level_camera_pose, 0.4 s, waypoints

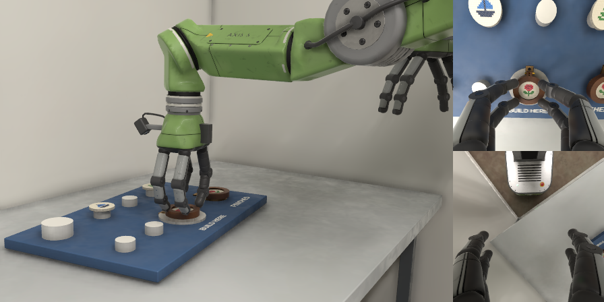R 363 62 909, 0 100 0, -92 0 -39, 126, tips 18 -74 147, 18 74 147, -18 74 147, -18 -74 147. L -68 225 802, 0 100 0, 40 0 92, 30, tips 18 22 146, 18 -24 146, -18 -23 146, -18 25 146. Base. Camera 272, 0 17 99, 100 -3 0
R591516477500600500408500461126t500500500i500500500m500500500r500500500 L483556451500600500540500592030t500500500i500500500m500500500r500500500 B500500500

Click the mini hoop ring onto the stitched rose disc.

R591515477500600500408500461126 L484559450500600500540500592016t500495499i500511497m500510497r500488497 B501500500
